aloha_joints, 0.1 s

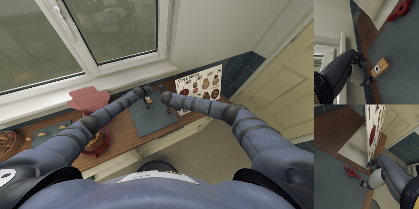R joints 55 20 -86 85 32 -97 134, 536 -110 105, 5 14 -99, 42 -90 -11, 29, tips 15 17 125, 15 77 126, 6 44 74, -10 41 66, -22 39 59. L joints 43 17 -60 65 22 -39 -14, 671 85 89, 42 30 -86, -58 82 0, 31, tips 15 -15 124, 15 -79 126, 7 -44 74, -10 -40 66, -21 -39 60. Torso joints 813. Base. Camera 122 0 753, 57 1 -82, 1 -100 0
[0.749, 0.291, -1.040, 1.135, 0.391, -0.675, -0.242, 0.33, 0.015, -0.015, 0.124, 0.015, -0.079, 0.126, 0.007, -0.044, 0.074, -0.010, -0.040, 0.066, -0.021, -0.039, 0.060, 0.966, 0.351, -1.493, 1.478, 0.555, -1.688, 2.345, 0.30, 0.015, 0.017, 0.125, 0.015, 0.077, 0.126, 0.006, 0.044, 0.074, -0.010, 0.041, 0.066, -0.022, 0.039, 0.059, 0.813, 0.000, 0.000, 0.000]

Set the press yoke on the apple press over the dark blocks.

[0.748, 0.290, -1.039, 1.138, 0.388, -0.678, -0.240, 0.33, 0.015, -0.015, 0.124, 0.015, -0.079, 0.126, 0.006, -0.043, 0.073, -0.010, -0.040, 0.066, -0.021, -0.039, 0.060, 0.989, 0.162, -1.483, 1.168, 0.578, -1.762, 2.333, 0.30, 0.016, 0.017, 0.125, 0.015, 0.077, 0.126, 0.006, 0.044, 0.074, -0.010, 0.041, 0.066, -0.021, 0.039, 0.059, 0.813, 0.000, 0.000, 0.000]
